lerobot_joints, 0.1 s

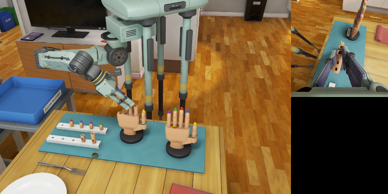R joints 3 99 -71 110 133 -74 136, 346 422 1001, -58 28 -76, 43 90 1, 16. Torso joints 607. Base. Camera 683 1257 1622, -37 -74 -55, -88 47 -3
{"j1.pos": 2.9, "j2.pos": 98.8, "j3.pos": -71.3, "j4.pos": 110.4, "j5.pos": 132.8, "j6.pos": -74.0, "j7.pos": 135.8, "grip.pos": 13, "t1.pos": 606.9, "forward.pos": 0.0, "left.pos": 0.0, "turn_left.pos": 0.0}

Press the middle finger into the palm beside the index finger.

{"j1.pos": 2.8, "j2.pos": 99.0, "j3.pos": -71.4, "j4.pos": 110.3, "j5.pos": 132.8, "j6.pos": -74.2, "j7.pos": 135.9, "grip.pos": 0, "t1.pos": 606.9, "forward.pos": -0.1, "left.pos": 0.1, "turn_left.pos": 0.0}
